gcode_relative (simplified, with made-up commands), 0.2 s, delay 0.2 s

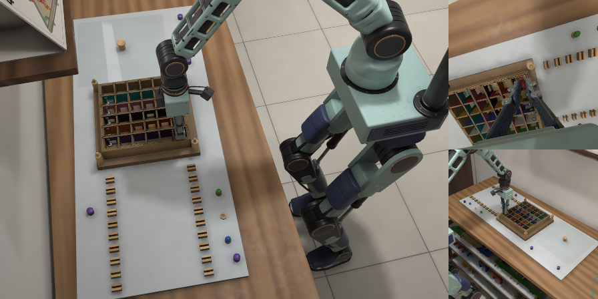R 538 -31 90, 1 0 -100, 5 100 0, 15. Base. Camera 602 793 1231, -12 -54 -83, -97 22 0

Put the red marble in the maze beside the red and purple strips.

G91 G1 X0.0 Y0.0 Z0.0 A0.0 B0.0 C0.0 S27.8
